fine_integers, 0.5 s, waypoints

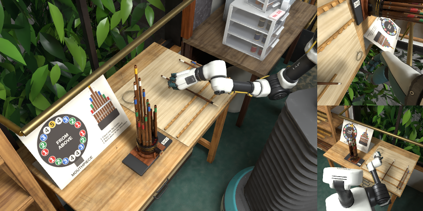R 517 -414 166, 31 -79 -53, 89 44 -14, 13, tips 15 32 124, 24 61 125, 7 61 126, -10 40 66, -22 39 60. Base. Camera 788 526 1136, -13 -63 -76, -98 20 0
51717,-41362,16639,11089,19430,-7806,1345,1492,3248,12438,2396,6096,12517,652,6091,12555,-987,4023,6615,-2150,3912,5956,0,0,0

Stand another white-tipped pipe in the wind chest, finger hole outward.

51642,-41267,16717,11086,19418,-7819,1322,1501,3226,12442,2395,6100,12516,654,6093,12556,-991,4034,6552,-2134,3901,6002,963,-6994,-1733
